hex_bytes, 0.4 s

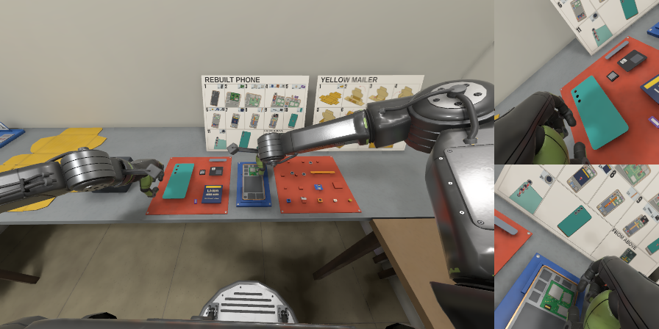R 53 464 420, 0 100 1, 7 -1 100, 12, tips 17 28 108, 17 66 108, 6 43 73, -10 39 64, -21 39 59. L -278 425 308, 0 100 0, 2 0 -100, 13, tips 17 -27 107, 17 -67 108, 6 -43 74, -10 -40 66, -21 -39 60. Base. Camera 487, 0 73 69, 100 0 0

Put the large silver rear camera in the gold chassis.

5FE6787B5A9174EDB1DF38027FD7EC8008008008027FD80D8008008007FD7FF80C800800800800800800DB2800800800800800800800800800800800800800800800800800800
